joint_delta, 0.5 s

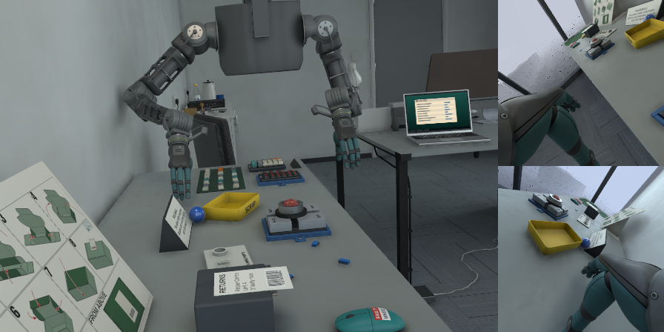R joints 22 48 -42 95 27 -52 41, 558 -301 39, 0 0 -100, 100 0 0, 96, tips 15 -12 123, 21 106 124, 4 106 125, -13 107 122. L joints -4 17 -16 115 2 -71 22, 473 201 65, 0 0 -100, -100 0 0, 96, tips 15 12 123, 21 -106 124, 4 -106 125, -13 -107 122. Torso joints 434. Base. Camera 1943 -174 391, -98 5 -21, 6 99 -8

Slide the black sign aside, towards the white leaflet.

R501499500499500501499500 L501500500499500501500500 B511500500
